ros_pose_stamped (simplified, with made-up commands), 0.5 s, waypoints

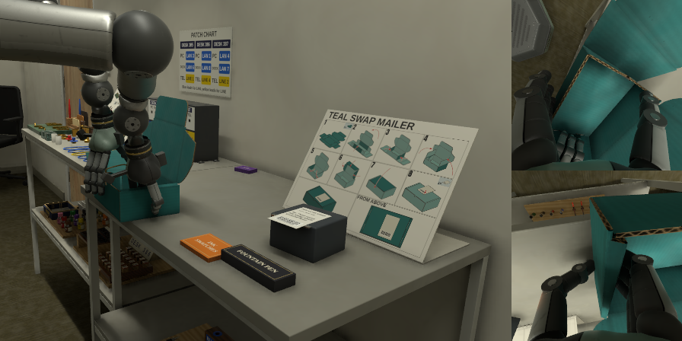R 538 -101 26, 27 13 -95, 2 99 14, 5, tips 0 -10 141, 23 13 146, 0 13 144, -23 12 144. L 515 84 65, 19 8 -98, 89 41 20, 126, tips 0 77 145, 23 -74 147, 0 -74 147, -23 -74 147. Base. Camera 81 -1060 367, 61 76 -22, 78 -62 4
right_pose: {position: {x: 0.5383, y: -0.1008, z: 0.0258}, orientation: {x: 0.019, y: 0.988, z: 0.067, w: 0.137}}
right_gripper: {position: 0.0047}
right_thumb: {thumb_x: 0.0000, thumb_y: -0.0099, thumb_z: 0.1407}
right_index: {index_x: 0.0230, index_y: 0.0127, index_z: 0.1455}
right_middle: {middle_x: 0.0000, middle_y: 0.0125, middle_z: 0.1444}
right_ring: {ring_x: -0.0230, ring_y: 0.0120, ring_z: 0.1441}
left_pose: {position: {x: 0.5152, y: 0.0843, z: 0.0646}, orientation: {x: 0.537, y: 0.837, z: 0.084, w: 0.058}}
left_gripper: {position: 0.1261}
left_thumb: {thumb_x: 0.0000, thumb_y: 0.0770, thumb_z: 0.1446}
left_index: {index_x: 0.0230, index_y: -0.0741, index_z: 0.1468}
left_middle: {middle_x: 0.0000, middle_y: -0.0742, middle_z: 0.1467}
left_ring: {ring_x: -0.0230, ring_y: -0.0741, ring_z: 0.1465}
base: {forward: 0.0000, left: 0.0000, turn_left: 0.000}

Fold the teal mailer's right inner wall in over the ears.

right_pose: {position: {x: 0.5398, y: -0.1091, z: 0.0238}, orientation: {x: 0.014, y: 0.985, z: 0.101, w: 0.136}}
right_gripper: {position: 0.0000}
right_thumb: {thumb_x: 0.0000, thumb_y: 0.0061, thumb_z: 0.1337}
right_index: {index_x: 0.0230, index_y: -0.0044, index_z: 0.1386}
right_middle: {middle_x: 0.0000, middle_y: -0.0026, middle_z: 0.1387}
right_ring: {ring_x: -0.0230, ring_y: -0.0030, ring_z: 0.1385}
left_pose: {position: {x: 0.5125, y: 0.0858, z: 0.0519}, orientation: {x: 0.536, y: 0.842, z: 0.056, w: 0.033}}
left_gripper: {position: 0.1181}
left_thumb: {thumb_x: 0.0000, thumb_y: 0.0520, thumb_z: 0.1520}
left_index: {index_x: 0.0230, index_y: -0.0740, index_z: 0.1469}
left_middle: {middle_x: 0.0000, middle_y: -0.0738, middle_z: 0.1469}
left_ring: {ring_x: -0.0230, ring_y: -0.0689, ring_z: 0.1484}
base: {forward: 0.0000, left: 0.0001, turn_left: 0.000}
